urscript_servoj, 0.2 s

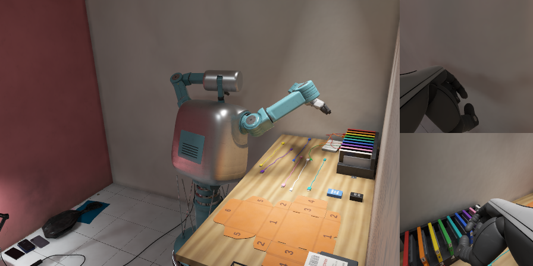R joints 148 39 -130 99 -106 112 1, 587 -410 249, 57 -43 -71, -56 -82 4, 2, tips 17 35 107, 18 60 108, 6 43 74. L joints 151 57 -102 135 -104 105 -29, 505 271 283, 58 -21 -79, -34 -94 0, 5, tips 18 -32 106, 18 -62 108, 6 -43 74. Torso joints 154. Base. Camera -1174 -1159 804, 66 67 -34, 70 -71 -5
servoj([2.5902, 0.6794, -2.2701, 1.7350, -1.8453, 1.9528, 0.0145]) # right
rq_move(249) # right
set_thumb([0.017, 0.035, 0.107]) # right
set_index([0.018, 0.060, 0.108]) # right
set_middle([0.006, 0.043, 0.074]) # right
servoj([2.6416, 1.0020, -1.7738, 2.3485, -1.8207, 1.8257, -0.5080]) # left
rq_move(241) # left
set_thumb([0.018, -0.032, 0.106]) # left
set_index([0.018, -0.062, 0.108]) # left
set_middle([0.006, -0.043, 0.074]) # left
set_torso([0.154])
set_base([0.000, 0.000, 0.0000])

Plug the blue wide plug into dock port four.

servoj([2.5895, 0.6805, -2.2704, 1.7342, -1.8459, 1.9513, 0.0144]) # right
rq_move(250) # right
set_thumb([0.017, 0.035, 0.106]) # right
set_index([0.019, 0.060, 0.108]) # right
set_middle([0.006, 0.044, 0.074]) # right
servoj([2.6413, 1.0001, -1.7739, 2.3477, -1.8204, 1.8260, -0.5072]) # left
rq_move(240) # left
set_thumb([0.018, -0.033, 0.107]) # left
set_index([0.018, -0.063, 0.107]) # left
set_middle([0.006, -0.043, 0.073]) # left
set_base([-0.001, 0.000, -0.0318])
